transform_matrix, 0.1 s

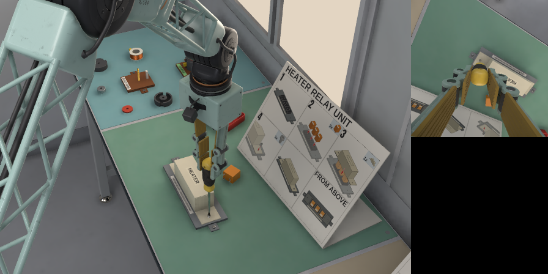R 547 -634 205, 0 1 -100, 92 39 0, 31. Base. Camera -397 -238 1206, 69 -28 -67, -38 -93 0
matrix: -0.392 0.920 0.000 0.547 0.920 0.392 0.006 -0.634 0.005 0.002 -1.000 0.205; gripper: 0.031
base: 0.000 0.000 0.000

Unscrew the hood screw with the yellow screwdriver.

matrix: -0.385 0.923 0.000 0.547 0.923 0.385 0.003 -0.634 0.003 0.001 -1.000 0.204; gripper: 0.000
